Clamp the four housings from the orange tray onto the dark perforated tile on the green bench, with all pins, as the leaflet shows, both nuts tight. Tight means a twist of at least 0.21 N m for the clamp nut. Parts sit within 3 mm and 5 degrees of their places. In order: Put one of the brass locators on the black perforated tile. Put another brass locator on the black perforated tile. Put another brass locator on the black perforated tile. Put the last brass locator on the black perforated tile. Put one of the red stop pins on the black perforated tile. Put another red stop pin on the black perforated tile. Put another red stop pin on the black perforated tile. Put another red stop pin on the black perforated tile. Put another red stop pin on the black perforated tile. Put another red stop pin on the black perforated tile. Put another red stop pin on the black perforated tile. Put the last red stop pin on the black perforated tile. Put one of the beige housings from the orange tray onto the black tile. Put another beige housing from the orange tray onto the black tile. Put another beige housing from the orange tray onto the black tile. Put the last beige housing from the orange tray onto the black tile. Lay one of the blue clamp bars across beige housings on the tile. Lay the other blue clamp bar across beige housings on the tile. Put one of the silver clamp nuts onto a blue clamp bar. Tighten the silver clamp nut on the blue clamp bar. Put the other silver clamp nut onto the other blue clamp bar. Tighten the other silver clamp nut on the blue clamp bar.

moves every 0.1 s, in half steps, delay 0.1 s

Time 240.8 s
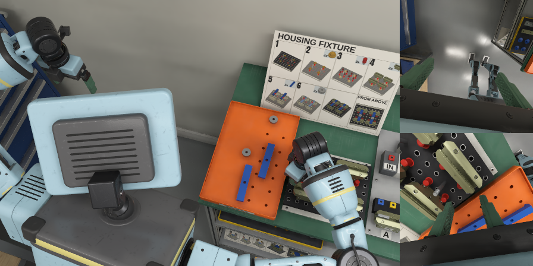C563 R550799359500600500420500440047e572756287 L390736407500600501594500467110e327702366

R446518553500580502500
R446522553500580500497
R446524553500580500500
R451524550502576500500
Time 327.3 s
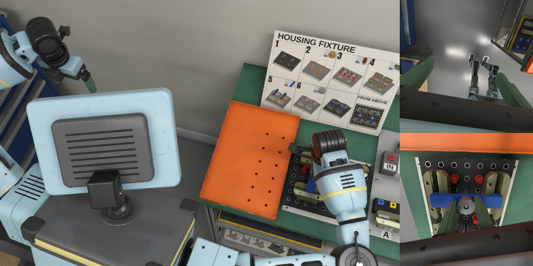C563 R566801361500600500524500597028e572758285 L390736407500600501594500467110e327701366

R502500500500606500500
R502500500500588500500
R502500500500548500500
hold
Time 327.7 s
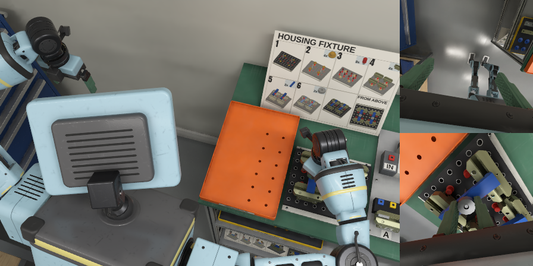C563 R566801361500600500576500565028e572758285 L390736407500600501594500467110e327701366

hold
R502500500500500500514
R502500500500500500510
hold
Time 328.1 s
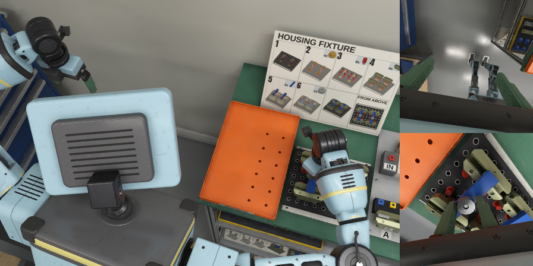C563 R566801361500600500577500564042e572758285 L390736407500600501594500467110e327701366

R498500500500498500500
hold
hold
R500500500500496500500
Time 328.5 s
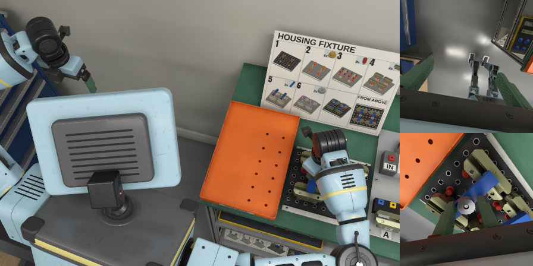C563 R566801361500600500576500565038e572758285 L390736407500600501594500467110e327701366

R500500500500464500500
R500500500500422500500e501496496
R500500500500400500500
R502498500500396500500
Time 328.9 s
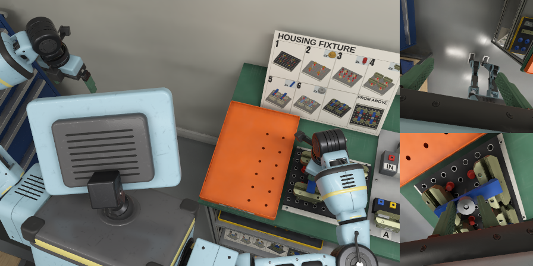C563 R566801361500600500537500593038e572758285 L390736407500600501594500467110e327701366

R500500500500394500500
R500500500500394500500e500498498
R500500500500394500500
R500500500500394500500
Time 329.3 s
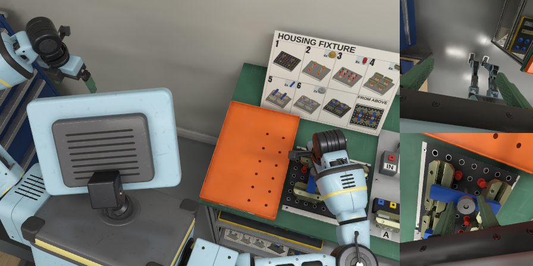C563 R566801361500600500458500591038e572758285 L390736407500600501594500467110e327701366

R500502500500394500500
R500500500500396500500e500496500
R500500500500396500500
R500500500500394500500
